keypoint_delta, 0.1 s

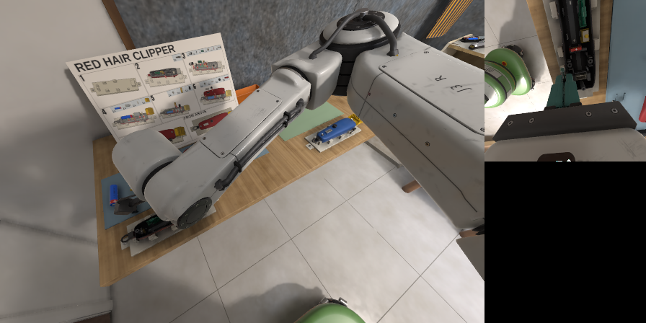R -124 409 130, 0 100 0, -49 0 87, 7. Base. Head -28 54. Camera 1300, 0 81 58, 100 0 0

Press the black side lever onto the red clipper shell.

R500511500497501506503501494 B500500500
